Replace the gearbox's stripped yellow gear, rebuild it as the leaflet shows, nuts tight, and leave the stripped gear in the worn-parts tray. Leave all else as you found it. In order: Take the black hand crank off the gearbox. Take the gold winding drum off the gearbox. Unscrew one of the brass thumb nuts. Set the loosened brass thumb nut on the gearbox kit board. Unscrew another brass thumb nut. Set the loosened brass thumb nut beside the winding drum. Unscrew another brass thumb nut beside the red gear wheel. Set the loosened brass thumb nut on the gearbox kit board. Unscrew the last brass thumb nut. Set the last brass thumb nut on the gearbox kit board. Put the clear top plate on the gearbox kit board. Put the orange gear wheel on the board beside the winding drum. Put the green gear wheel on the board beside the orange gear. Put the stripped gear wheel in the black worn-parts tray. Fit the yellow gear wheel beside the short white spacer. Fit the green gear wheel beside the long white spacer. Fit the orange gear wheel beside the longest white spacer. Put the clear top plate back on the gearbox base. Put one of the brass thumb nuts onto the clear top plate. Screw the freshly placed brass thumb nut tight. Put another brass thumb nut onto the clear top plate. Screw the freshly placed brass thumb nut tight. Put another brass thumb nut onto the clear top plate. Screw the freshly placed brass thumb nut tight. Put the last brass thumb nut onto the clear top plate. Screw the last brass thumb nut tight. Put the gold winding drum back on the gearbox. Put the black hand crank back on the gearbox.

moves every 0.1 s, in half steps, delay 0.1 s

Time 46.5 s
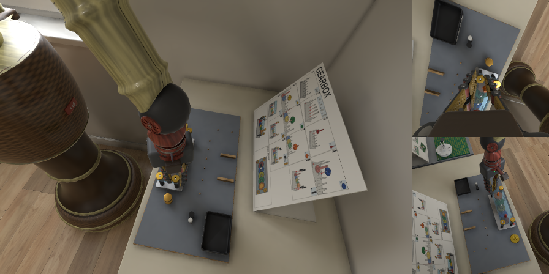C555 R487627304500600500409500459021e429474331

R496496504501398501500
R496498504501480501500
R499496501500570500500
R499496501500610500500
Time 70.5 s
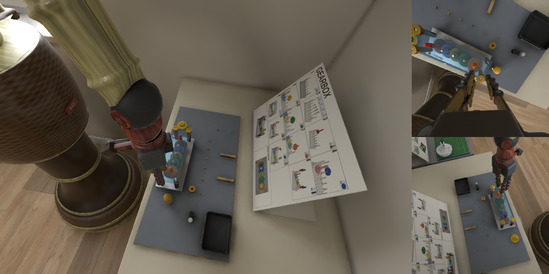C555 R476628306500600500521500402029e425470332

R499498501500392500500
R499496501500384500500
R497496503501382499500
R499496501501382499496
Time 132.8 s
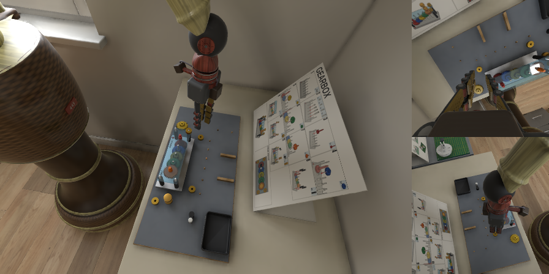C555 R504622351500600500431500427028e436472359

R478496490500612500500
R475496490500612500500
R475496490500612500500
R476496492499612501500
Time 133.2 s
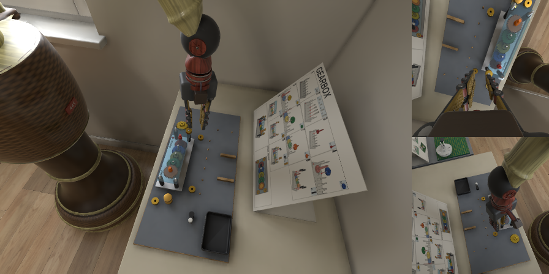C555 R500622349500600500400500503028e434470358

R479498492499610501500
R483498493500610500500
R486498494500608500500
R490496495499588501500
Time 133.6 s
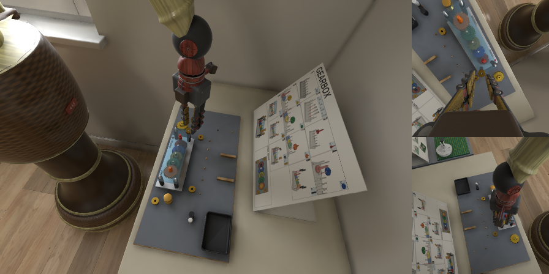C555 R496622348500600500436500576028e432469357

R493496498499562501500
R496496498499534499500
hold
hold
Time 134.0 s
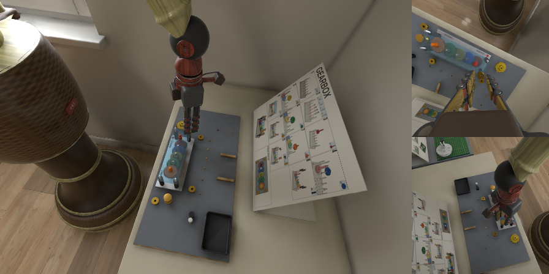C555 R495622347500600500470500596028e432468357

hold
hold
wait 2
R497502500
R496508501
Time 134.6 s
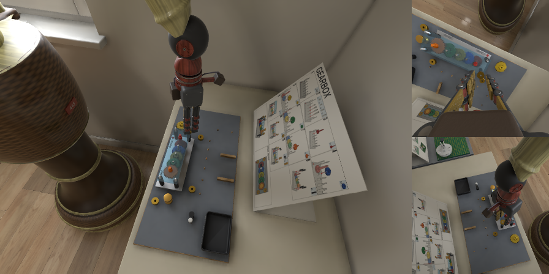C555 R495622347500600500470500595028e432469357

R496518501500498500500
R497524500
R497520497
R497512497500500500486
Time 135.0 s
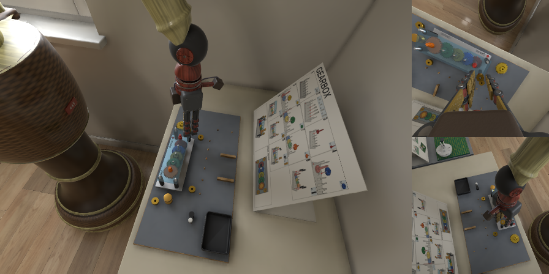C555 R495627347500600500469500595028e434472356

hold
hold
R497496500
hold
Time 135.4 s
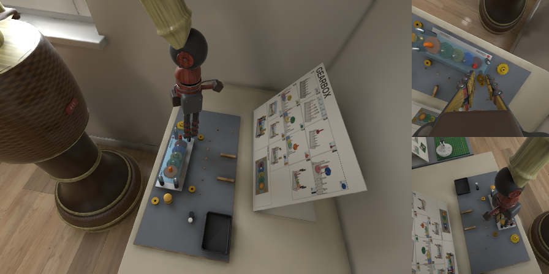C555 R494628347500600500469500595022e435473356

hold
hold
hold
R499498499500500500492
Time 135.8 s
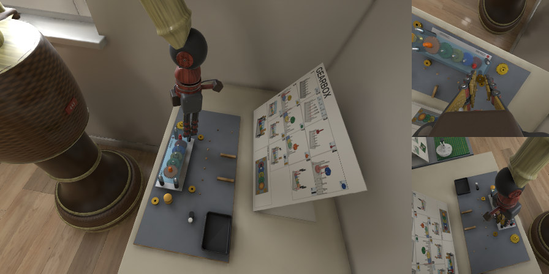C555 R494628347500600500469500595020e435473356

hold
hold
hold
hold
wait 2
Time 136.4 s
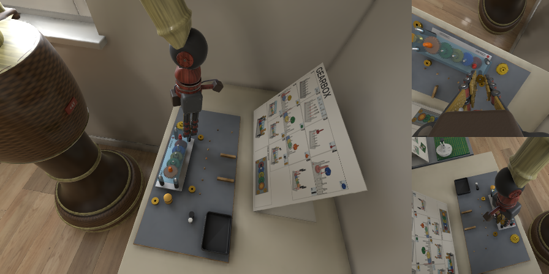C555 R494628347500600500469500595020e435473356

R499498499501450499500
R499498499501400499500
R499498499501382499500
R499498499500382500506
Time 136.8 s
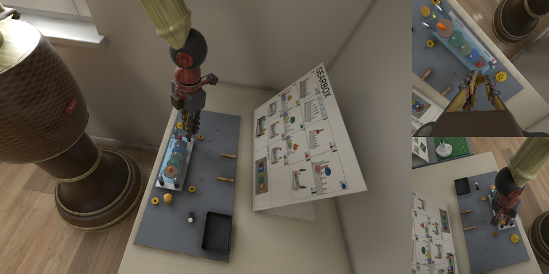C555 R494628347500600500421500562020e435473356

R497498500500382500500
R497498500501382499500
R497498500503382500500
R497496500501382501500
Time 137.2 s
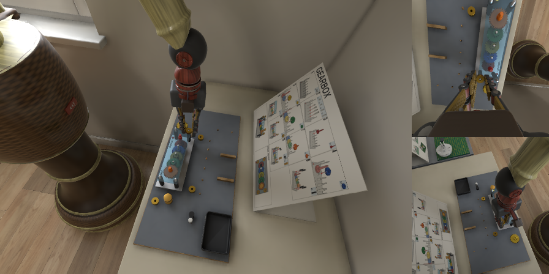C555 R494628347500600500403500478020e435473356

R497496500500380500500
R497496500500380500500
R497498500500382500500
R496498501501382501500
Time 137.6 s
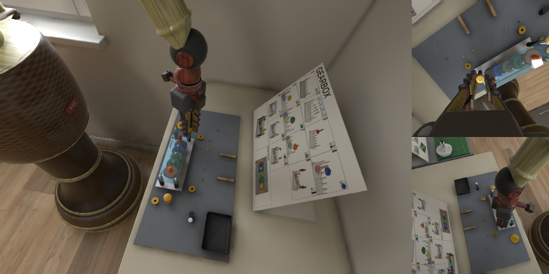C555 R495628347500600500457500410021e434472356

R496498501501382501500
R496498501501382501500
R494496500503380500500
R494496500503380500515
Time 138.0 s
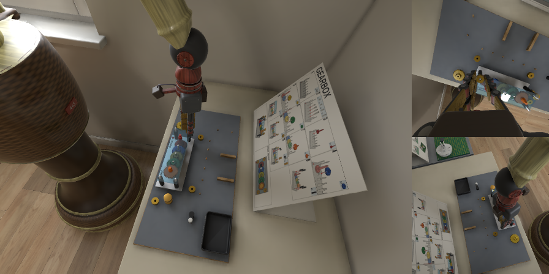C555 R495628347500600500544500410021e435472356

R494498500500382500508
R494498500500398500500
R496498498500480500500
R496498498499570501500
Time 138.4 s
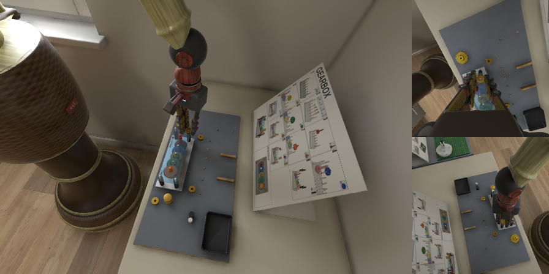C555 R494628347500600500586500449027e434472356

R499496499499612501500
R500496500500618500500
R499496499500618500500
R499496499500620500500
